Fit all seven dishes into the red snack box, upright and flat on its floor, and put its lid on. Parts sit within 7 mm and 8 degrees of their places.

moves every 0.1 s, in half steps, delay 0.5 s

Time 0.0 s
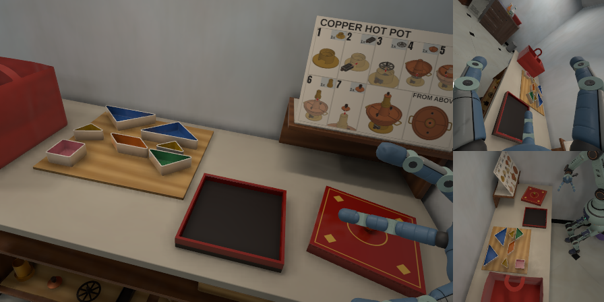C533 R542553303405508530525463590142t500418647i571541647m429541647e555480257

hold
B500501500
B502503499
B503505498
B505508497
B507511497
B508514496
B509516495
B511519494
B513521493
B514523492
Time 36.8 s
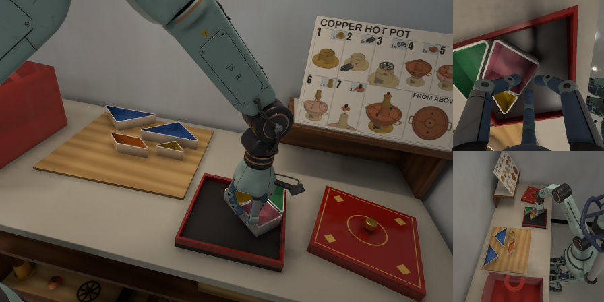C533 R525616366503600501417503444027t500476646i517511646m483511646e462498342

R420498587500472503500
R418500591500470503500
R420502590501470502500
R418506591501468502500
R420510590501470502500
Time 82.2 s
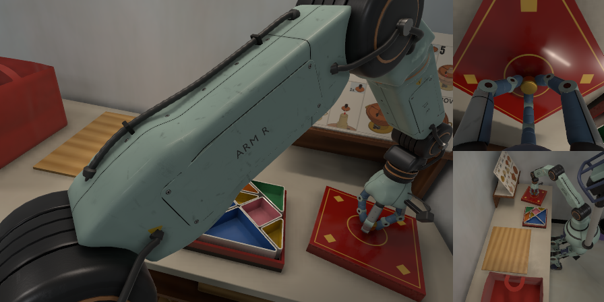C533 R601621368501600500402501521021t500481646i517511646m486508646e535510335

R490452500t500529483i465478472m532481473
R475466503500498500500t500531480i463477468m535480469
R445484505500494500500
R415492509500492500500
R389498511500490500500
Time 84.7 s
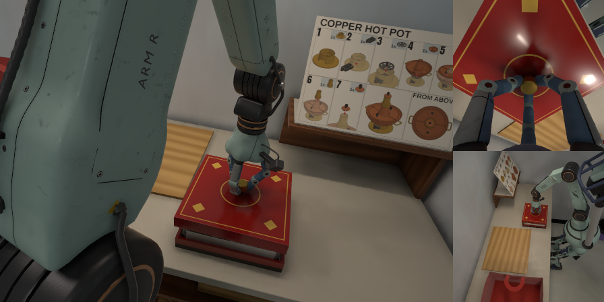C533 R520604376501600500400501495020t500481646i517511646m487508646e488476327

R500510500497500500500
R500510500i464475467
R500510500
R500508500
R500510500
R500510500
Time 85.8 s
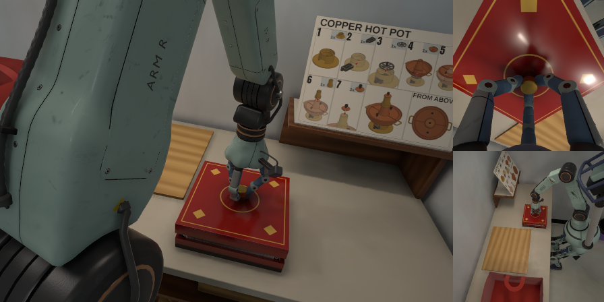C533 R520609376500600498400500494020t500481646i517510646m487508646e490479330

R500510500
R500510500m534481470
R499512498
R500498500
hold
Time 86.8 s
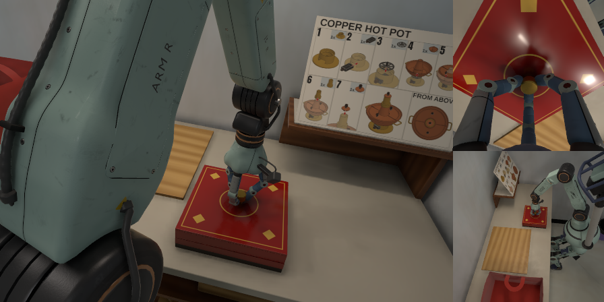C533 R520613376501600498400500494020t500481645i517510646m487508645e491480333

Rt500510496i487491493m512493494
R500498500t500499500i501500500m499500500
R500496500t500497500i502501500m498501500
R500488500t500496500i503502500m496502500
R500476500t500484500i513507500m484510500
R500460500t500477500i520511500m477513500
R500444500t500483500i516509500m482511500
R500434500i508505500m490506500
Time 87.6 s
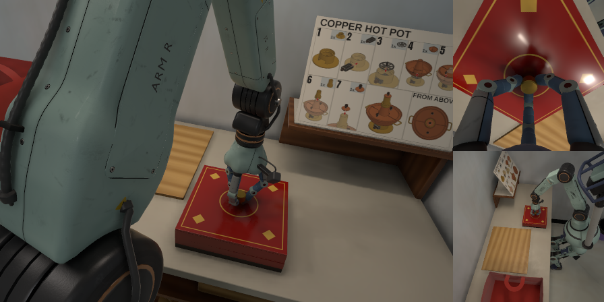C533 R520612376501600498400500494024t500479646i519511647m485509646e491480332

R500432500i502501500
R500434500
R500440500
R500454500
R500468500
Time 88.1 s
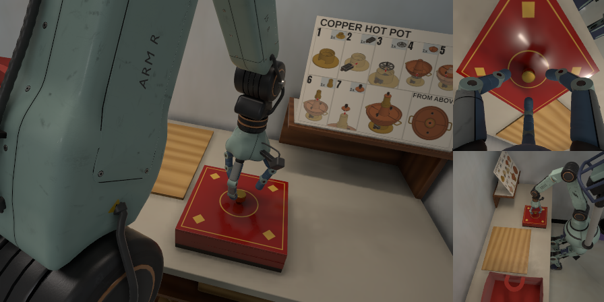C533 R520602376501600498400501494068t500458646i537521647m465521646e488477327

R501486502
hold
hold
R500500500
hold
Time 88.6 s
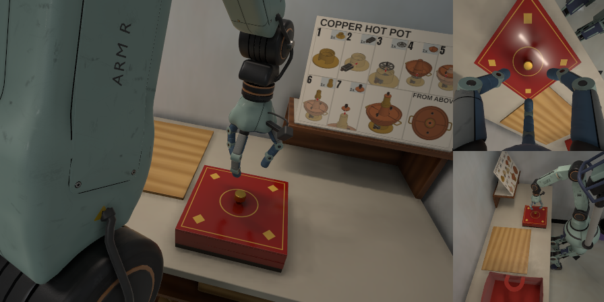C533 R519586376501600498400501494070t500457646i537522647m463522646e483472317

hold
hold
hold
hold
hold
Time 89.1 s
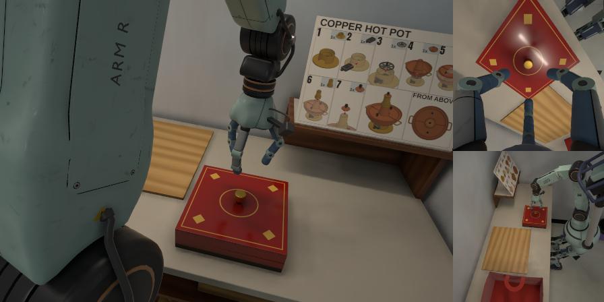C533 R520585376501600498400500494070t500457646i537522647m463522646e482472317

hold
hold
hold
hold
hold
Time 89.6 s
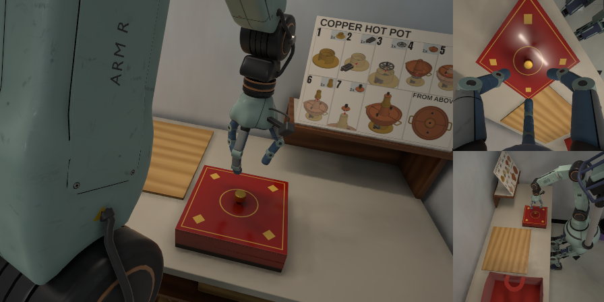C533 R520585376501600498400500494070t500457646i537522647m463522646e482472317

done
